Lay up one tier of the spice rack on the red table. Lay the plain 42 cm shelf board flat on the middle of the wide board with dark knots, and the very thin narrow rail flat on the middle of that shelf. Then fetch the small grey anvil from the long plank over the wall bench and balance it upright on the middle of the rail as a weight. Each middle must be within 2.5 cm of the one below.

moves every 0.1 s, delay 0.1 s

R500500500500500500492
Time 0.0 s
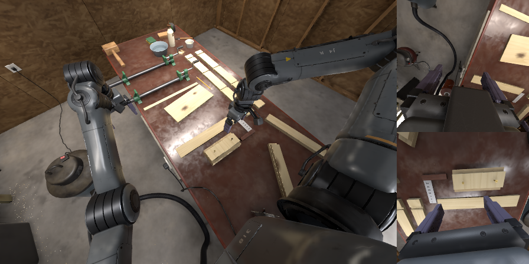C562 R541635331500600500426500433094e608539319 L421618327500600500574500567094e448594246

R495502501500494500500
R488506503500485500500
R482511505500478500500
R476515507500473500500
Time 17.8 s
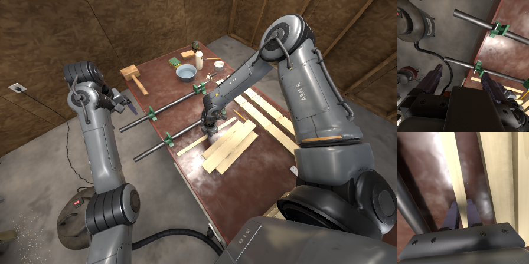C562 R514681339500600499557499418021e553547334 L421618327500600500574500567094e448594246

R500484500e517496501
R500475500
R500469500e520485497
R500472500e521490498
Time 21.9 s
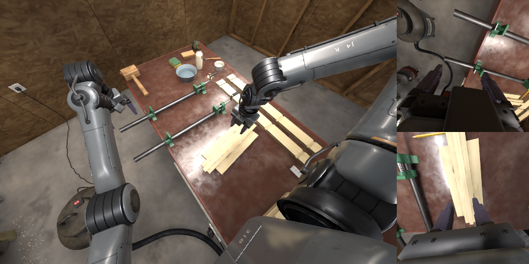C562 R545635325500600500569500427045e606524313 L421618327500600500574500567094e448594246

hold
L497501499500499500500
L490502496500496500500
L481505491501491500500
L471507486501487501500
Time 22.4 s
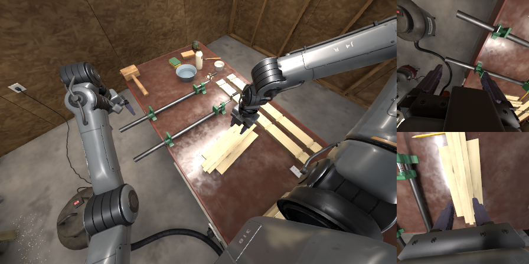C562 R545635325500600500569500427045e606524313 L417618326500600500571500571094e447594246

L461510480501483502500
L453512474501479502500
L446513466501476502500
L441513459501473503500
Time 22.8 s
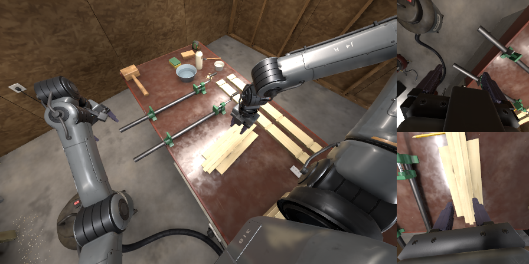C562 R545635325500600500569500427045e606524313 L399623316497600502548500588094e439600240

L437513451501470505500
L436512444502468506500
L436510437502467507500
L438507431502466509500e474520457
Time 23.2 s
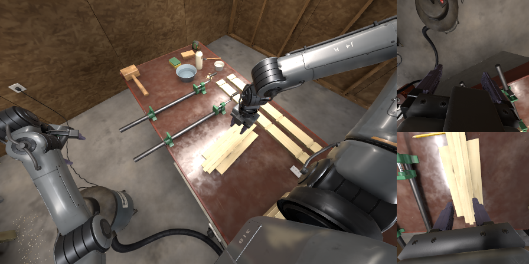C562 R545635325500600500569500427045e606524313 L371628293489599501502499600094e426609227

L441503426502466510500
L445500421502468510500
L445500414502473508500
L444500407503478505500e478505446
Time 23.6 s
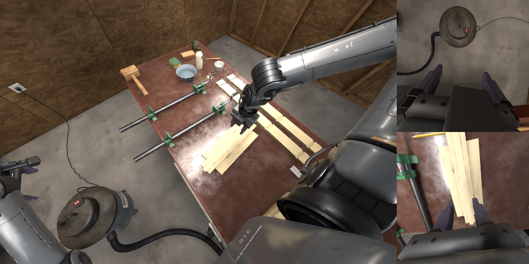C562 R545635325500600500569500427045e606524313 L344630259475597496454492588094e414617206

L447496404503481505500e480499446
L454490404502483507500e484496447
L462484407502486508500e487493450
L467480410501488508500e489491454
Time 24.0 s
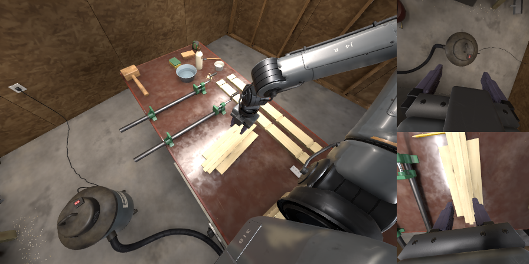C562 R545635325500600500569500427045e606525313 L322627216468595493432483571094e406618182

L472478415500490508500e491489459
L478478422500492507500e493487463
L484478431500494507500e495487469
L489480443499496506500e497489474
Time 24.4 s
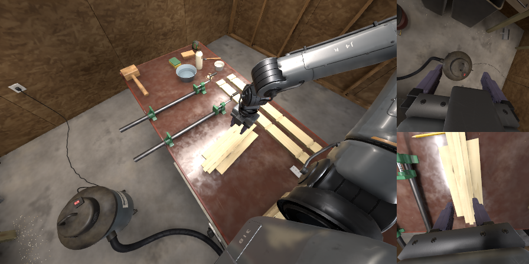C562 R545635325500600500569500427045e606524313 L310616179459590489425473560094e402613163

L493483456498497505500e498491480
L496487468499497504500e499493485
L498492481499498502500e499495491
L499497492499499501500e500498496
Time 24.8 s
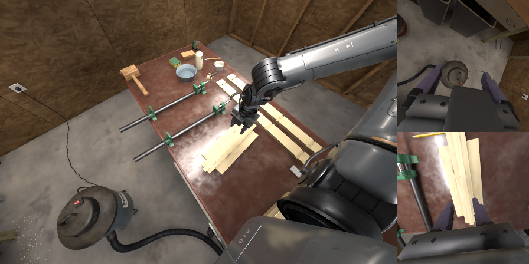C562 R545635325500600500569500427045e606524313 L308609161453587486424468556094e401609154

hold
hold
hold
R500498500 L500498501
R500493500e499492500 L500493501e500493500
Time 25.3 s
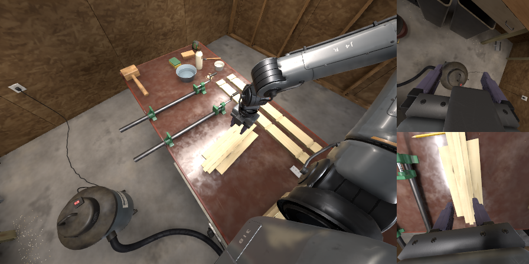C562 R545635325500600500569500427045e606524313 L307609160452587485424468556094e401608153

R500488500e498485501 L500487500e500486500
R500483500e499481501 L500482500e500482500
R500478500e501479499 L500479500e500479500
R500473500e502476497 L500474500e499476499
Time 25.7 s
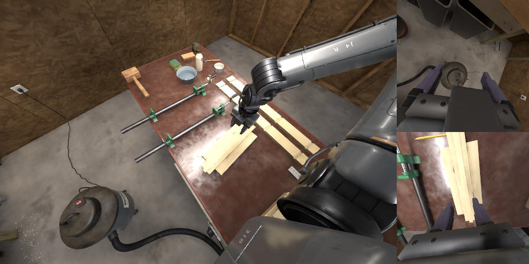C562 R545635325500600500569500427045e606524313 L307609160452586485424468556094e401608153

R500475500e501477498 L500474500e499477499
R500479500e500479500 L500478500e500479500
R500480500e500480501 L500481500e500480500
R500479500e500480500 L500481500e500479500
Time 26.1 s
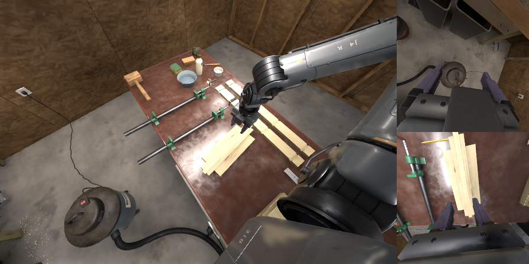C562 R545633325500600500569500427045e606523312 L307607160452587485424468556094e400607152

R500480500e500480500 L500480500e500480500
R500480500e500480500 L500479500e500480500
R500480500e500480500 L500480500e500480500
R500480500e499480500 L500480500e500480500
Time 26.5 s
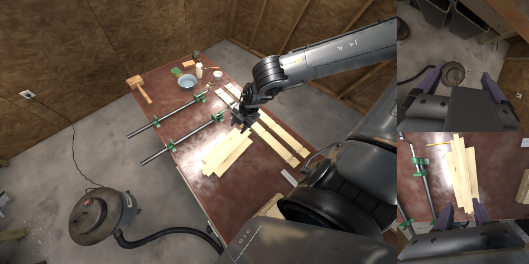C562 R545633325500600500569500427045e606523312 L307607160452587485424468556094e400607152

R500481500e499480501 L500481500e500481500
R500481500e499480501 L500481500e500480500
R500480500e500480500 L500480500e500480500
R500480500e500480500 L500479500e500480500
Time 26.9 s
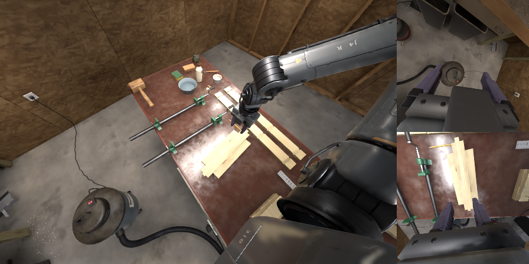C562 R545633325500600500569500427045e606523312 L307607160452587485424468556094e400608152

R500481500e500481501 L500481500e500481500
R500485500e499482503 L500485500e501483501
R500490500e498487503 L500491500e502488501
hold
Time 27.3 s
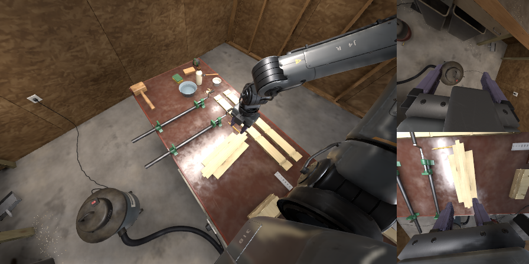C562 R545634325500600500569500427045e606524312 L307608160452587485424468556094e401608153

hold
L500499500
L500498500
hold
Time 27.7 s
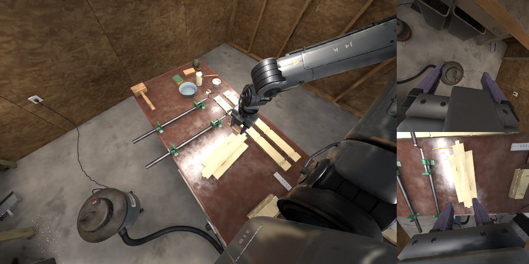C562 R545635325500600500569500427045e606524313 L307609160452587485424468556094e401609153

hold
B500502501
B501505503
B502509505
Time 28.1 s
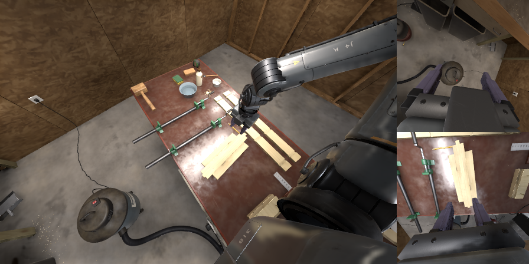C562 R545635325500600500569500427045e606524313 L308609160452587485424468556094e401608153

B502513507
R500500500 B503516510
B504520512
B504524514
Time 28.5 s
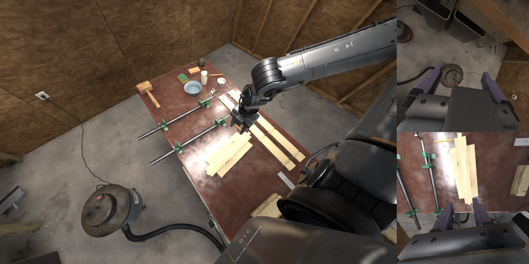C562 R545635325500600500569500427045e607524313 L308609160452587485424468556094e401608154

B504527515
B505530517
B506534519
B507537522
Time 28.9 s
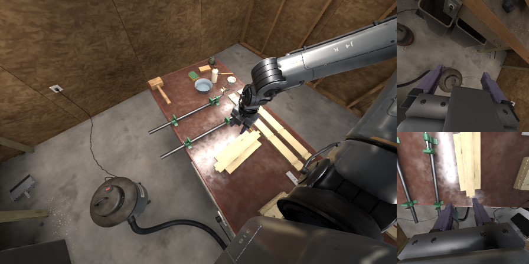C562 R545635325500600500569500427045e608524313 L308609160452587485424468556094e402608155

B507540524
B507543525
B508546526
B509549528
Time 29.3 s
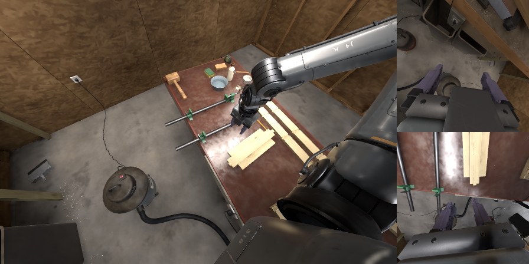C562 R545635325500600500569500427045e609524313 L308609160452587485424468556094e402608155

B509552530
B509554531
B509556532
B509559534
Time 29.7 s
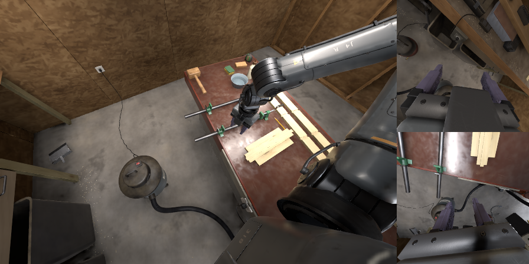C562 R545635325500600500569500427045e610524313 L308609160452587485424468556094e403608156

B509561535
B510563536
B511565538
B511567539
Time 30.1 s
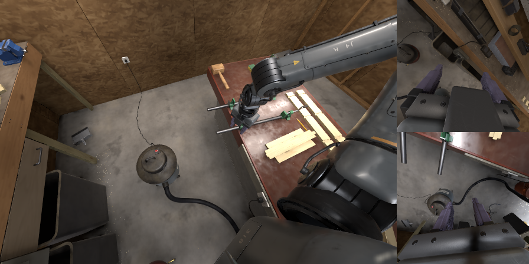C562 R545635325500600500569500427045e610524313 L308609160452587485424468556094e403608156

B510568539
B510569539
B511570540
B512571541
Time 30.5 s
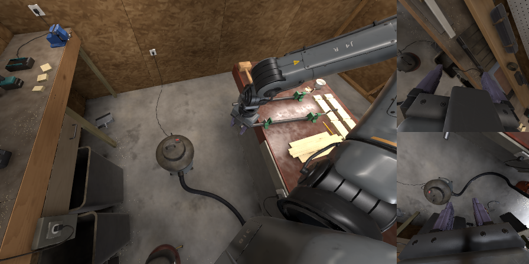C562 R545635325500600500569500427045e611524314 L308609160452587485424468556094e403608157

B511572541
B511573542
B511572542
B511572542
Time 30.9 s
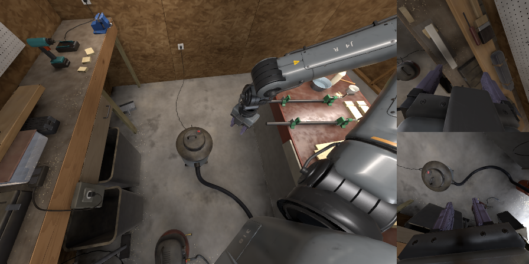C562 R545635325500600500569500427045e611524314 L307609160452586485424468556094e403608157

B511573542
B511573542
B511572541
B511572541
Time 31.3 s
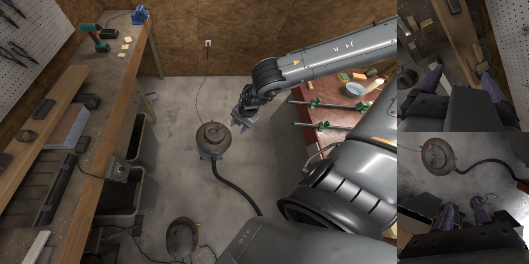C562 R545635325500600500569500427045e611524314 L307609160452586485424468556094e403608157

B511571541
B511570541
B511569540
B511568539
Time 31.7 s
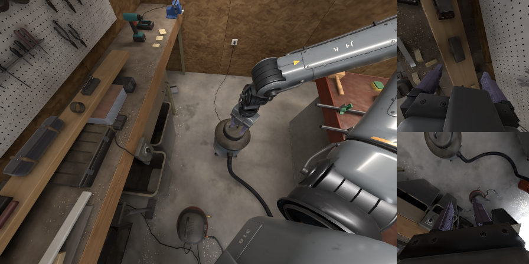C562 R545635325500600500569500427045e611524314 L308609160452587485424468556094e403608157

B511566537
B510564537
B510562536
B510560535
